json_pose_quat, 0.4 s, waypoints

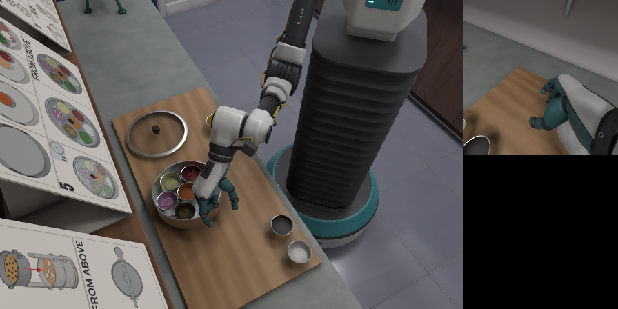R 638 -261 105, 27 38 -89, 82 -58 0, 39, tips 15 9 124, 15 84 125, 6 44 74, -10 40 66, -22 40 59. Base. Camera 1003 -101 886, -56 -20 -80, -31 95 -2
{"arm": {"position": [0.638, -0.261, 0.105], "rotation": [0.110, -0.862, -0.447, -0.212], "gripper": 0.039, "thumb": [0.015, 0.009, 0.124], "index": [0.015, 0.084, 0.125], "middle": [0.006, 0.044, 0.074], "ring": [-0.010, 0.040, 0.066], "little": [-0.022, 0.040, 0.059]}, "base": [0.000, 0.000, 0.000]}

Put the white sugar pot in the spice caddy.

{"arm": {"position": [0.644, -0.138, 0.104], "rotation": [0.159, -0.734, -0.636, -0.180], "middle": [0.006, 0.044, 0.073], "little": [-0.021, 0.039, 0.060]}, "base": [0.000, 0.000, 0.001]}
